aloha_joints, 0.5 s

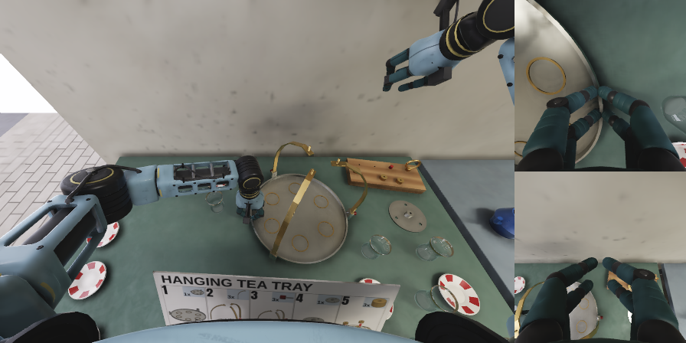R joints 68 57 -33 103 62 -95 119, 579 -331 409, 64 1 -77, 0 -100 -1, 5, tips 19 -11 131, 19 11 131, -19 18 131, -19 -18 131. L joints 66 19 -94 90 67 -79 -22, 422 20 27, -1 0 -100, 10 99 0, 0, tips 19 4 129, 19 -10 132, -19 -5 130, -19 8 132. Torso joints 681. Base. Head 0 52. Camera 130 -2 633, 61 0 -79, 0 -100 0
[1.152, 0.335, -1.636, 1.576, 1.173, -1.376, -0.381, 0.00, 0.019, 0.004, 0.129, 0.019, -0.010, 0.132, -0.019, -0.005, 0.130, -0.019, 0.008, 0.132, 1.179, 0.987, -0.571, 1.797, 1.076, -1.664, 2.074, 0.05, 0.019, -0.011, 0.131, 0.019, 0.011, 0.131, -0.019, 0.018, 0.131, -0.019, -0.018, 0.131, 0.681, 0.000, 0.000, 0.000, -0.001, 0.909]

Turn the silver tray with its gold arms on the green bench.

[1.194, 0.272, -1.610, 1.301, 1.250, -1.342, -0.835, 0.00, 0.019, -0.016, 0.116, 0.019, 0.029, 0.102, -0.019, 0.028, 0.104, -0.019, -0.031, 0.102, 1.178, 0.988, -0.571, 1.799, 1.077, -1.665, 2.076, 0.05, 0.019, -0.011, 0.131, 0.019, 0.011, 0.131, -0.019, 0.018, 0.131, -0.019, -0.018, 0.131, 0.681, 0.000, 0.000, 0.000, -0.001, 0.909]
